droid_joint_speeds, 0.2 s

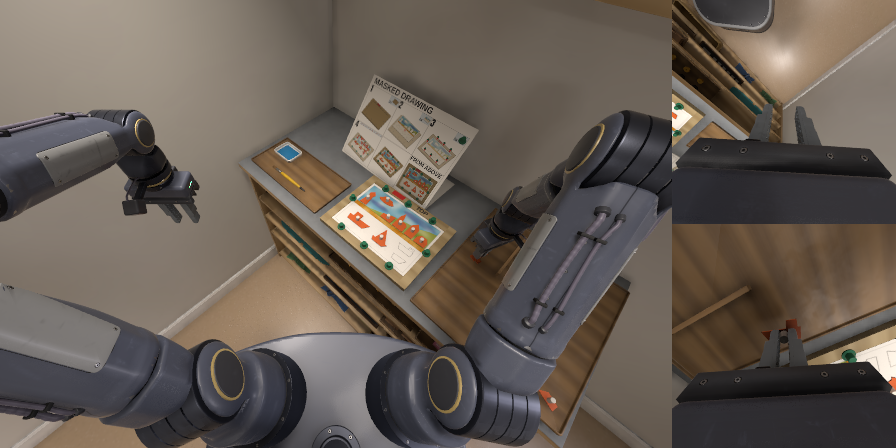R joints 9 38 -30 102 1 33 -54, 411 -415 73, 0 0 -100, -37 93 0, 11. L joints 21 9 11 103 -24 66 0, 397 336 272, 0 0 -100, -1 100 0, 30. Torso joints 566. Base. Head 0 56. Camera 44 0 767, 56 0 -83, 0 -100 0

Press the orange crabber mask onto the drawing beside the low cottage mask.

[-0.17, -0.01, 0.33, 0.18, -0.50, -0.11, -0.74, 1.00, 0.00, 0.00, 0.00, 0.00, 0.00, 0.00, 0.00, 0.73, 0.000, 0.000, 0.000, 0.00, 0.00, 0.00]
